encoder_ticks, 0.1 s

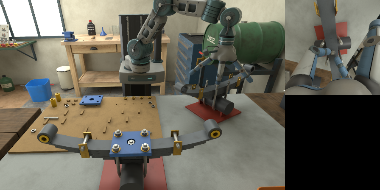R joints -13 -41 28 78 -1 74 -101, 480 392 171, 0 0 -100, -91 41 0, 21, tips 0 -20 158, 124 0 138, 0 20 158, -124 0 138. Torso joints 591. Base. Camera 1216 36 487, -89 1 -46, 2 100 -2
1902,1584,2365,2940,2039,2888,896,21,0,-20,158,124,0,138,0,20,158,-124,0,138,591,0,0,2048

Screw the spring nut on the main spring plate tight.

1907,1577,2372,2956,2040,2865,897,21,0,-20,158,124,0,138,0,20,158,-125,0,138,591,0,0,2048
